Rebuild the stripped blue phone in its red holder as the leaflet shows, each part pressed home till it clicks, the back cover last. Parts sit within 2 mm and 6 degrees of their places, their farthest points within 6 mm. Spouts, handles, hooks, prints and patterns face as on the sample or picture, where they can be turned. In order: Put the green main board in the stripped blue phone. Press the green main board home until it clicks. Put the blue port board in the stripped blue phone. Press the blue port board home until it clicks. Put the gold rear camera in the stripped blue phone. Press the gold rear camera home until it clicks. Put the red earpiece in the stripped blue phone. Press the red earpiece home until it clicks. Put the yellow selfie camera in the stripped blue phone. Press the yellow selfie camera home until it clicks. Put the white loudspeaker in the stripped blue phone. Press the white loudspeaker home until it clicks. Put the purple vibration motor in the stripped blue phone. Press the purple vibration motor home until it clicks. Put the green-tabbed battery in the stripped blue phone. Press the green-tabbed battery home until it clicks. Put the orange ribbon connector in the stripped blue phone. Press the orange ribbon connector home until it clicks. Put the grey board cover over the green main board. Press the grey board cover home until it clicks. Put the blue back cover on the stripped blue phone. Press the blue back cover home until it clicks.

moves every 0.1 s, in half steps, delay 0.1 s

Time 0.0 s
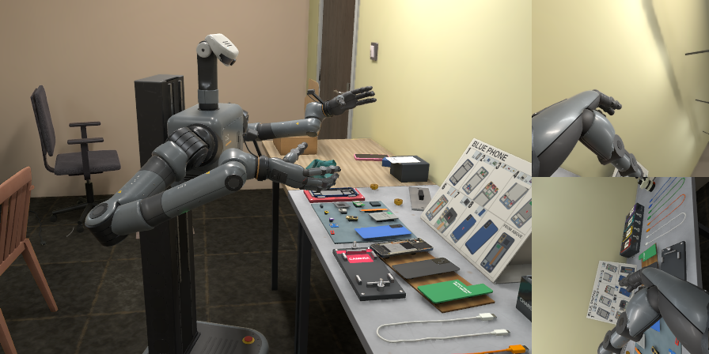C518 R538589553578483561561542433096t517487622i529606624m506607625r482607621e407626535 L588572699526484405411535470096t517513622i529394624m506393625r482393621e473619758

hold
R500496500 L500496500
R500488500e500488500 L500488500e500488500
R500476500e498474502 L500476500e500474500
R500464500e498462502 L500464500e500462500
R500456500e500456498 L500454500e500456500
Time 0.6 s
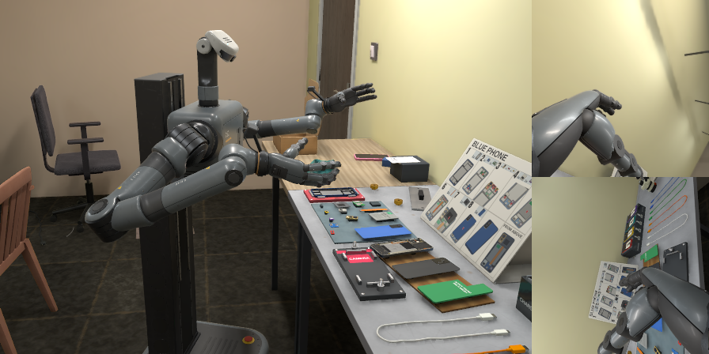C518 R538584553578483561561542433096t517487622i529606624m506607625r482607621e407621535 L588567699526483405411535470096t517513622i529394624m506393625r482393621e473614758

R500446500e505454495 L500446500e502452502
R500448500e503456495 L500448500e500452502
R500456500e500458498 L500456500e500456500
R500460500e500460500 L498460500e500460500
R500458500e500460500 L498460500e500460500
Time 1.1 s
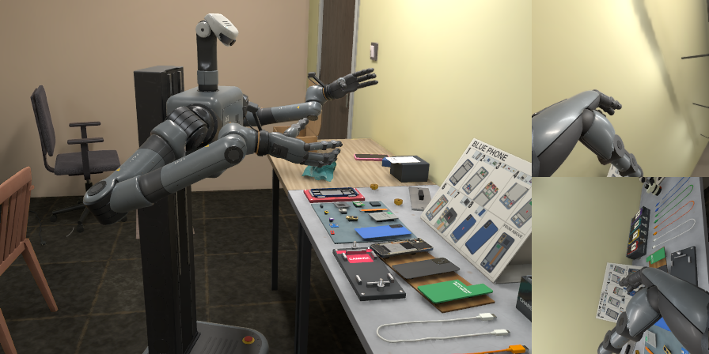C518 R538571553578483561561542433096t517487622i529606624m506607625r482607621e407608534 L588554699526484405411535470096t517513622i529394624m506393625r482393621e473601758

R500458500e500458500 L500458500e500460500
R500458500e498458500 L500458500e500458500
R500460500e498458502 L500460500e500458500
R500458500e500458500 L500458500e500458500
R500460500e498458500 L500460500e500460500
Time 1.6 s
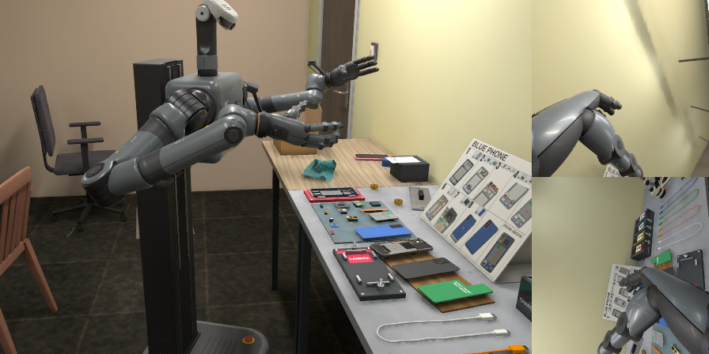C518 R538559553578483561561542433096t517487622i529606624m506607625r482607621e407597534 L588542699526484405411535470096t517513622i529394624m506393625r482393621e473590758

R500458500e500460500 L500458500e500460500
R500458500e500460500 L500458500e500460500
R500458500e500460500 L500458500e500458500
R500464500e497460505 L500464500e500462498
R500476500e494464508 L500476500e497468497
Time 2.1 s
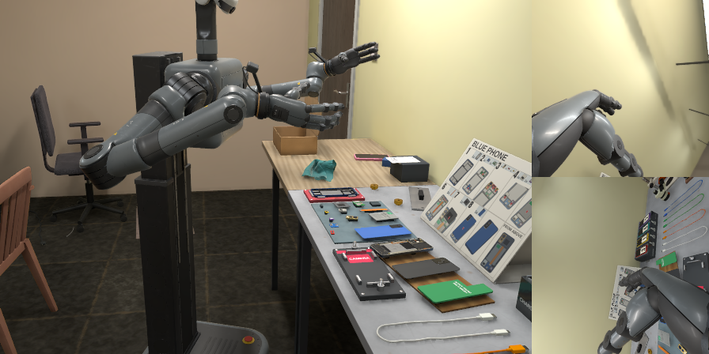C518 R538548553578483561561542433096t517487622i529606624m506607625r482607621e407586534 L588531699526484405411535470096t517513622i529394624m506393625r482393621e473579758

R500488500e493478506 L500488500
Re498494500
hold
R500498500
hold
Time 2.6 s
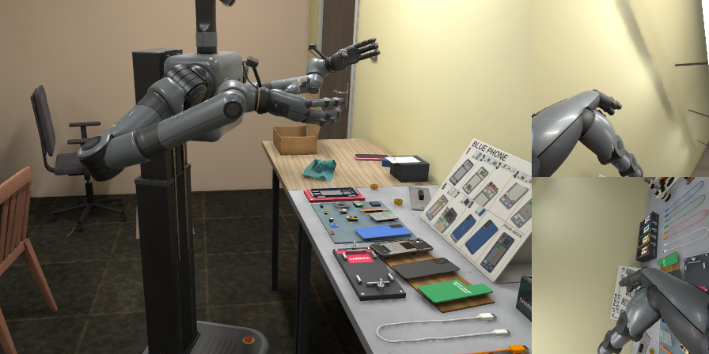C518 R538547553578483561561542433096t517487622i529606624m506607625r482607621e407583535 L588530699526484405411535470096t517513622i529394624m506393625r482393621e473576758

hold
B500500498
B500500492
B500500483
B500500473
R499500496 B500500465
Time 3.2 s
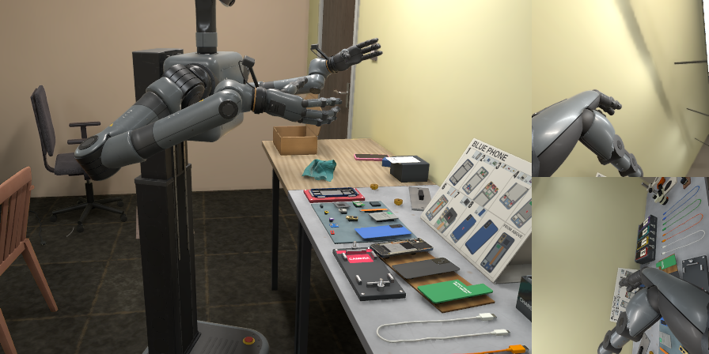C518 R535547550580483557558542430096t517487622i529606624m506607625r482607621e402583537 L590530693522483404410535474096t517513622i529394624m506393625r482393621e478576756

R497500497 L501498496 B500500458
B500500452
B500500446
B500500441
B500500435
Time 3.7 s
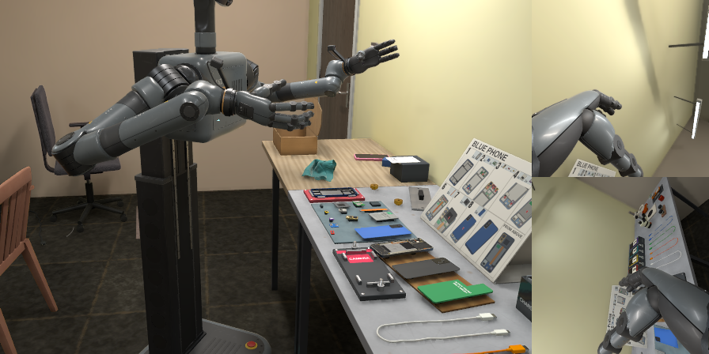C518 R516547534590483541544542421096t517487622i529606624m506607625r482607621e383583548 L598530665503484401407535491096t517513622i529394624m506393625r482393621e499576749

L499500498 B500500429
B500500424
B500500422
R497500500 B500500420
B500500417
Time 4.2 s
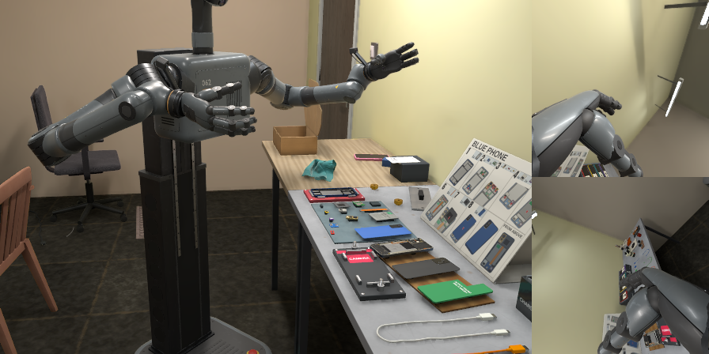C518 R483547519598483514520542412096t517487622i529606624m506607625r482607621e360583569 L598530621475484404408535518096t517513622i529394623m506393625r482393621e528577729

B500500416
R500498500 B500500417
B500500417
B500500419
B500500421
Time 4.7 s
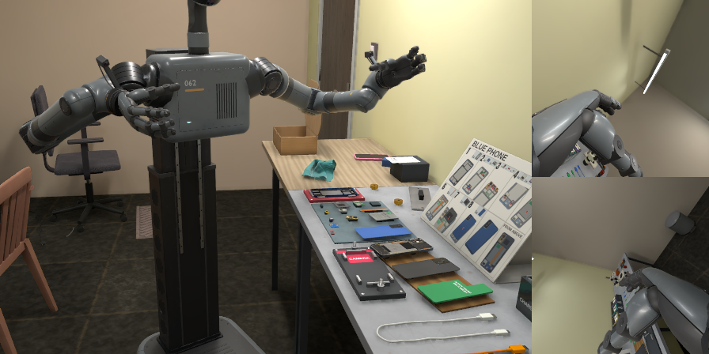C518 R444547514597483484492542410096t517487622i529606624m506607625r482607621e342583600 L585530576447484417418535545096t517513622i529394623m506393625r482393621e552577700

B500500425
B500500429
B500500434
B500500440
B500500447
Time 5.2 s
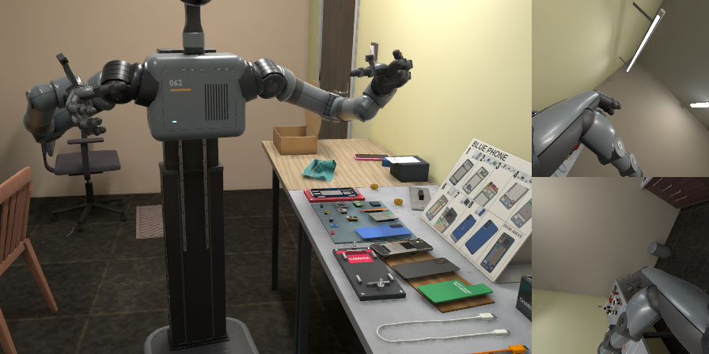C518 R411547519590483459469542415096t517487622i529606624m506607625r482607621e336583628 L564530542427484433432535565096t517513622i529394623m506393625r482393621e564577671

R502500501 B500500453
L502500502 B500500461
B500500468
B500500476
L502500500 B500500483
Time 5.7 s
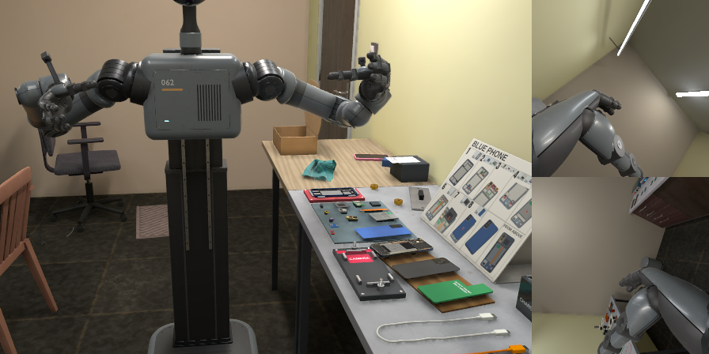C518 R395547526583483447457542420096t517487622i529606624m506607625r482607621e335583644 L549530527419484444442535574096t517513622i529394623m506393625r482393621e567577655

R502500498 L504500502 B500500492
B503500498
B512500501
B525500501
B537500501
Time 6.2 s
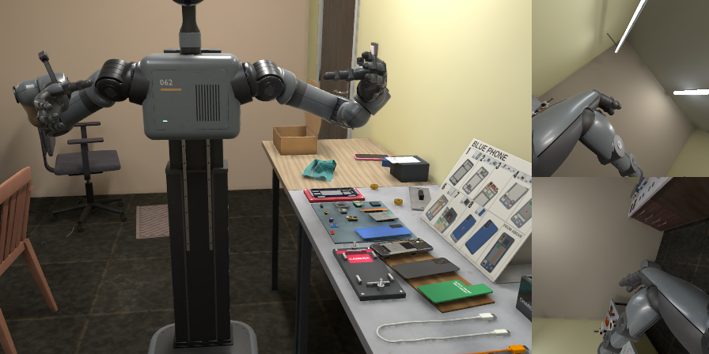C518 R394546523582483445456542421096t517487622i529606624m506607625r482607621e335583640 L548529522418483445443535574096t517513622i529394624m506393625r482393621e567576648

B546500501
B554500501
B560500500
B563500500
B564500500
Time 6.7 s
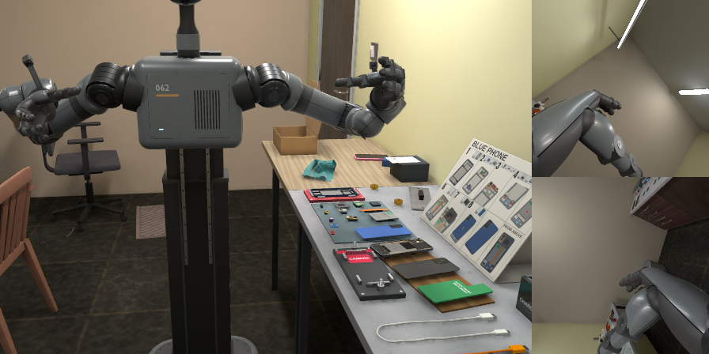C518 R397547492582483445456542421096t517487622i529606624m506607625r482607621e338583610 L551530491418483445443535574096t517513622i529394623m506393625r482393621e570576618

B563500501
B559500501
B552500500
B543500500
B533500500
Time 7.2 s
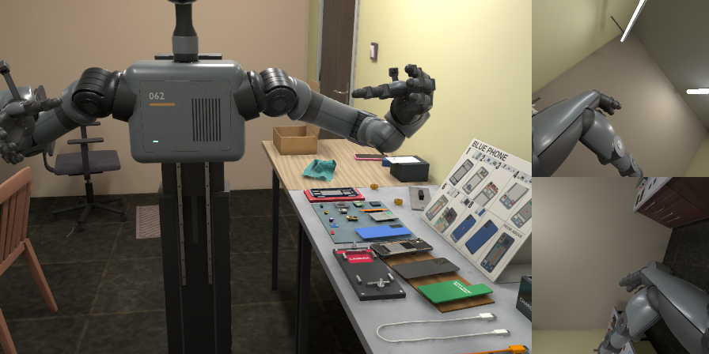C518 R400547460582484446456542421096t517487622i529606624m506607625r482607621e341583580 L554530460418484445443535575096t517513622i529394623m506393625r482393621e573576588

B522500500
B511500500
B502500503
B499500509
B499500516
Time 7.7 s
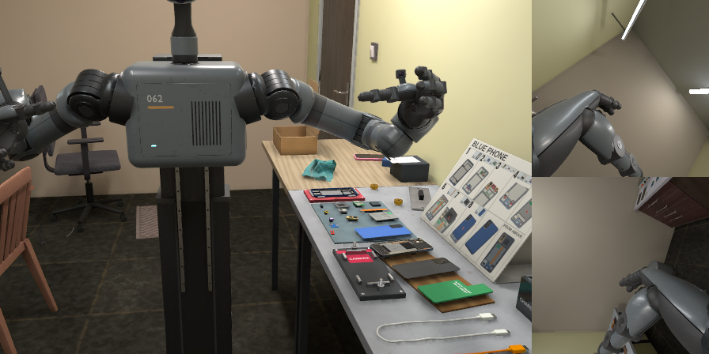C518 R401547455583483446457542420096t517487622i529606623m506607625r482607621e341583573 L555530456418484444443535574096t517513622i529394624m506393625r482393621e573576584

B500500524
R503502494 B500500531
B500500538
R502498500 L502500502 B500500543
B500500549
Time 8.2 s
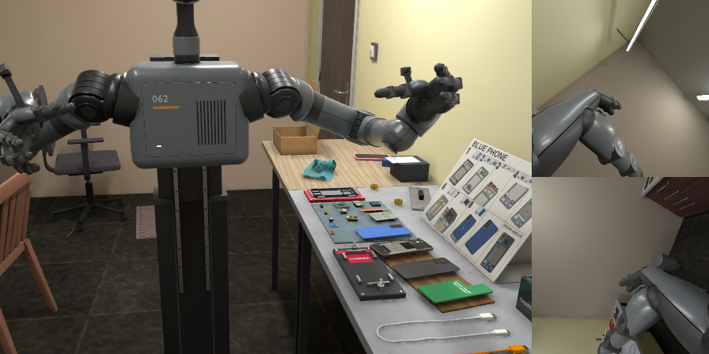C518 R416547449589483457467542416096t517487622i529606623m506607625r482607621e341583559 L568530469426484435434535566096t517513622i529394623m506393625r482393621e571576598

B500500554
B500500560
L502500501 B500500564
R502500501 B500500569
B500500574
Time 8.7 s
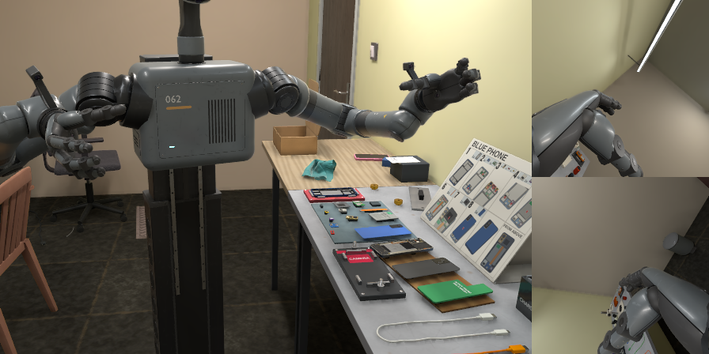C518 R444547444596483478487542410096t517487622i529606623m506607625r482607621e347583534 L588530498443484420420535550096t517513622i529394623m506393625r482393621e561576624

B500500577
R500500500 B500500580
B500500581
B500500583
B500500585
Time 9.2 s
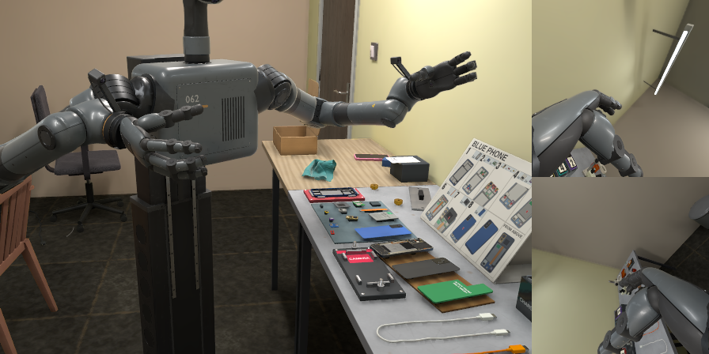C518 R482547447598483508514542410096t517487622i529606623m506607625r482607621e362583503 L603530541469484406409535524096t517513622i529394623m506393625r482393621e539576654

B500500586
B500500585
B500500584
B500500582
B500500580
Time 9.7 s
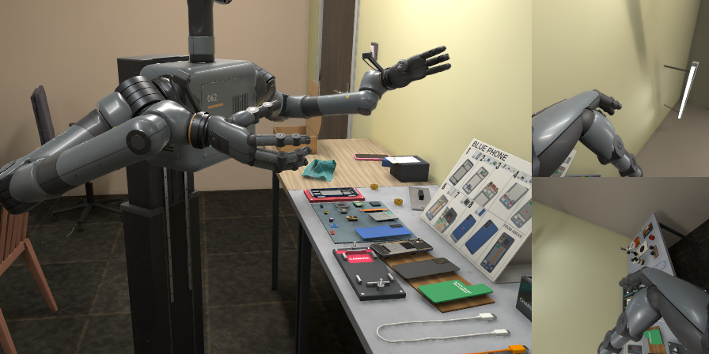C518 R519547462591483538542542419096t517487622i529606623m506607625r482607621e387583478 L604530590500484401407535494096t517513622i529394623m506393625r482393621e508576676

B500500577
B500500575
B500500571
B500500566
B500500561
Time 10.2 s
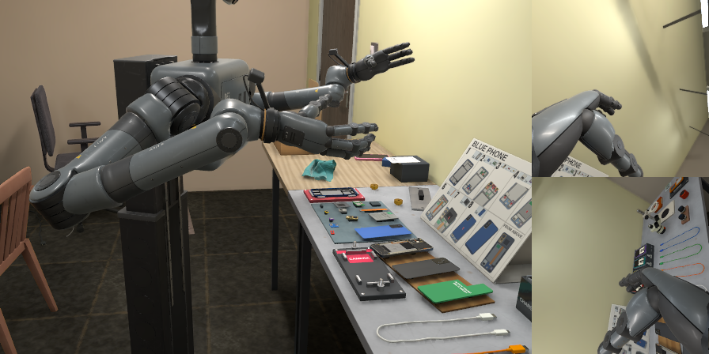C518 R546547484577483562562542434096t517487622i529606623m506607625r482607621e415583463 L593530631527484405412535469096t517513622i529394623m506393625r482393621e477576687

B500500555
B500500550
L502500498 B500500544
B500500538
R500500498 B500500531
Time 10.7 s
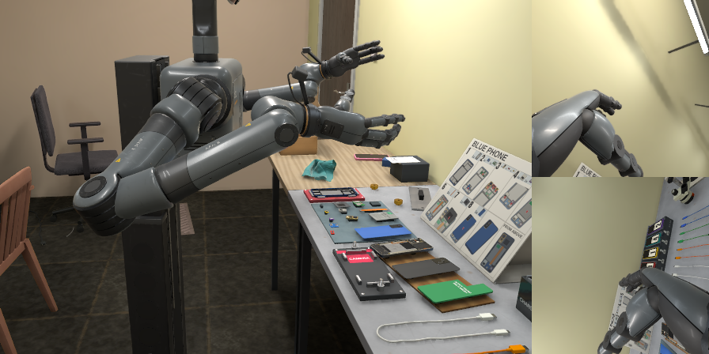C518 R560547502564483575573542446096t517487622i529606623m506607625r482607621e435583458 L580530655544484412419535453096t517513622i529394623m506393625r482393621e455576690

B500500525
R498500498 B500500518
R498500498 L500500496 B500500510
hold
hold
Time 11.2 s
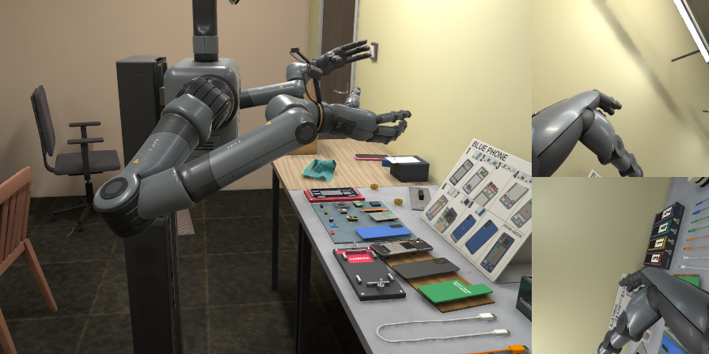C518 R564547508560483578576542451096t517487622i529606623m506607625r482607621e441583457 L574530662549484415422535448096t517513622i529394623m506393625r482393621e448576689

B500500500
E510506
E535519
E566536
E590549
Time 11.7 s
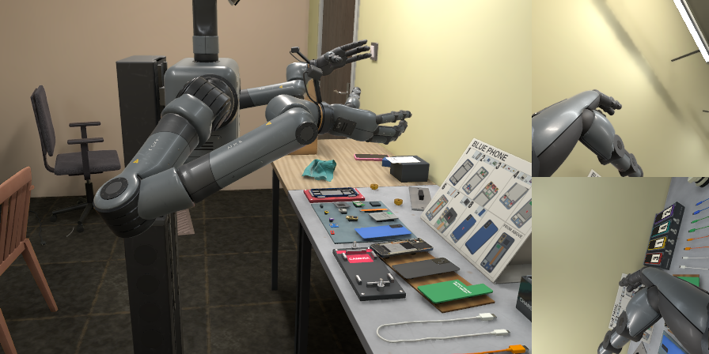C518 R564547508560483578576542451096t517487622i529606623m506607625r482607621e441583457 L574530662549484415422535448096t517513622i529394623m506393625r482393621e448576689

E596552
E579543
E549527
hold
hold
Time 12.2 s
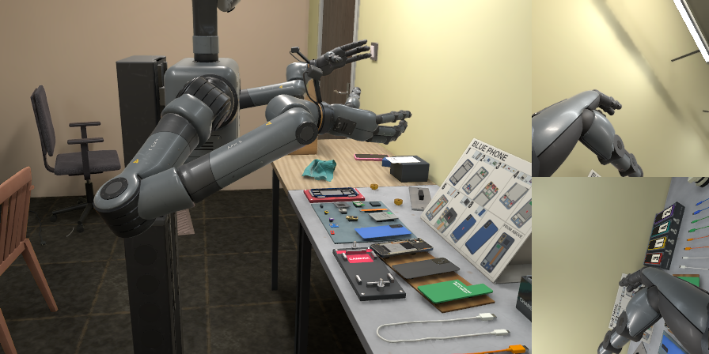C518 R564547508560483578576542451096t517487622i529606623m506607625r482607621e441583457 L574530662549484415422535448096t517513622i529394623m506393625r482393621e448576689

hold
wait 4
Lm500509501r500504501
Lm500534493r502523500
Lm500555472r505557482
Li500501500m500550457r504559456
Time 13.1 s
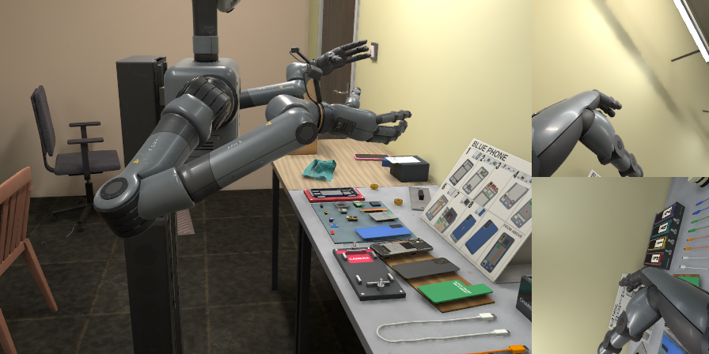C518 R564547508560483578576542451096t517487622i529606623m506607625r482607621e441583457 L574530662549484415422535448091t517513622i529394623m506417622r483409622e448576689

Lm500527462r502539451
hold
Lm500502493
Lm500501495r500500494
Lm500500496r500499495
